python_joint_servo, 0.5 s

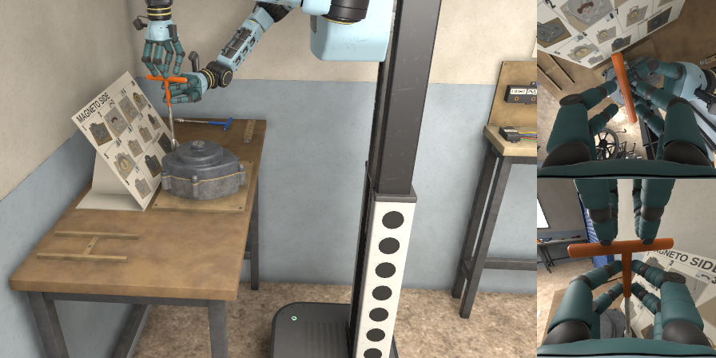R joints 57 51 -103 93 48 36 104, 505 -63 1114, 48 88 -1, 88 -48 -3, 7, tips 18 -11 130, 19 12 130, -19 12 131, -19 -11 131. L joints 98 -3 -106 62 -75 80 -56, 509 -59 1178, 0 -1 -100, -47 -88 1, 24, tips 18 20 131, 19 -20 131, -19 -19 131, -19 20 130. Torso joints 925. Base. Camera 157 1165 1520, 5 -88 -47, -100 -6 0
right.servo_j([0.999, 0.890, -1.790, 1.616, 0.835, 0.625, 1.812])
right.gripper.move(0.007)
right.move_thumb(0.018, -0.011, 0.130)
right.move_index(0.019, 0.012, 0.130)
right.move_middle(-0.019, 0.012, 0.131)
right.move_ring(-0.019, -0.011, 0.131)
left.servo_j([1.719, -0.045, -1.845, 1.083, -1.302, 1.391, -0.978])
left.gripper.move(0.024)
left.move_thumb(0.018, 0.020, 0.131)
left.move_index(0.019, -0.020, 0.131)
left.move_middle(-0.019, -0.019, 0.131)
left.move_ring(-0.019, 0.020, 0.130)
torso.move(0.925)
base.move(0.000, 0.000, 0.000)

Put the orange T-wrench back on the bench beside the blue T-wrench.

right.servo_j([1.023, 0.926, -1.781, 1.676, 0.841, 0.590, 1.816])
right.gripper.move(0.000)
right.move_thumb(0.018, 0.003, 0.124)
right.move_index(0.019, -0.009, 0.120)
right.move_middle(-0.019, -0.010, 0.120)
right.move_ring(-0.019, 0.010, 0.119)
left.servo_j([1.882, 0.351, -1.849, 1.601, -1.283, 1.393, -0.748])
left.move_middle(-0.019, -0.020, 0.131)
left.move_ring(-0.019, 0.020, 0.131)
